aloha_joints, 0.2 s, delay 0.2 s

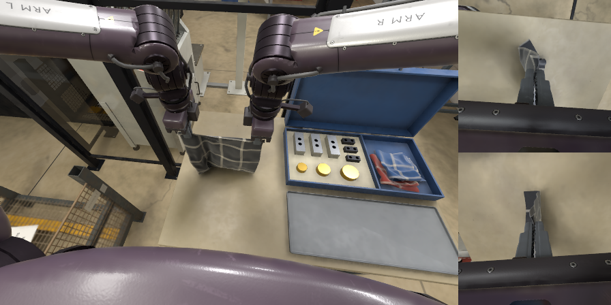R joints 121 15 -117 102 -66 20 85, 471 -30 220, 9 0 -100, -100 0 -9, 2. L joints 127 38 -125 112 -67 17 70, 471 174 219, 9 0 -100, 100 -1 9, 3. Torso joints 768. Base. Head 7 56. Camera 127 10 648, 56 7 -83, 12 -99 0
[2.209, 0.657, -2.189, 1.960, -1.168, 0.295, 1.224, 0.02, 2.107, 0.260, -2.033, 1.778, -1.148, 0.354, 1.489, 0.02, 0.768, 0.000, 0.000, 0.000, 0.121, 0.969]

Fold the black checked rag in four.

[2.142, 0.740, -2.209, 2.156, -1.123, 0.082, 1.331, 0.00, 2.063, 0.276, -2.059, 1.971, -1.085, 0.169, 1.656, 0.00, 0.768, 0.000, 0.000, 0.000, 0.120, 0.969]
